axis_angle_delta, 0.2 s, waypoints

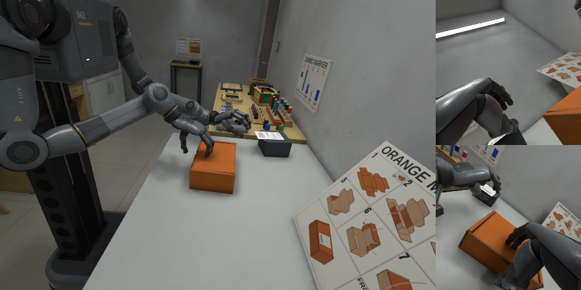R 456 -78 884, 12 0 -99, 99 -7 12, 62, tips 16 7 123, 27 86 124, 6 86 124, -16 87 121. L 632 64 912, 78 -40 -48, -44 19 -88, 29, tips 17 -24 124, 26 -69 125, 6 -69 125, -13 -41 67. Base. Camera 518 -720 1249, 2 88 -47, 100 2 8

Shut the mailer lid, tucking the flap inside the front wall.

right position: 0.0 0.0 -0.3; rotation: 0.21 0.95 -0.24 0.5; gripper: 6.1; thumb: 0.0 0.0 0.0; index: 0.0 0.0 0.0; middle: 0.0 -0.3 0.0; ring: 0.0 0.0 0.0
left position: 2.3 2.5 -2.0; rotation: 0.02 -0.10 0.99 10.6; gripper: 2.9; thumb: 0.0 0.0 0.0; index: 0.0 0.0 -0.1; ring: 0.0 0.0 -0.1
base: 0.0 0.0 0.0
